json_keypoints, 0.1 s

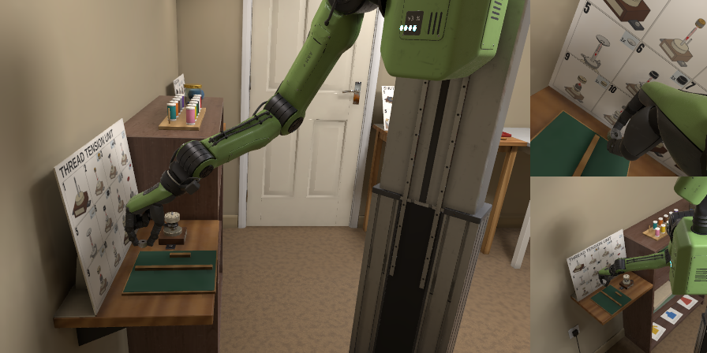R 440 -435 76, 9 -3 -100, 76 -64 9, 6, tips 16 31 124, 16 61 126, 7 45 62, -10 43 56. Base. Camera 849 270 516, -72 -61 -34, -66 75 4
{"arm": {"points": [429.4, -431.3, 195.0, 430.3, -426.9, 74.4, 450.5, -443.8, 76.8], "thumb": [15.7, 31.5, 124.2], "index": [16.3, 61.1, 125.8], "middle": [6.7, 44.8, 62.3], "ring": [-9.8, 43.0, 56.0]}, "base": [0.0, 0.0, 0.000]}

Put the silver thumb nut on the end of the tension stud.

{"arm": {"points": [390.1, -448.9, 214.2, 397.7, -448.0, 94.1, 413.0, -460.7, 96.6], "thumb": [16.3, 45.5, 120.0], "index": [18.3, 45.6, 120.7], "ring": [-9.8, 43.1, 56.0]}}
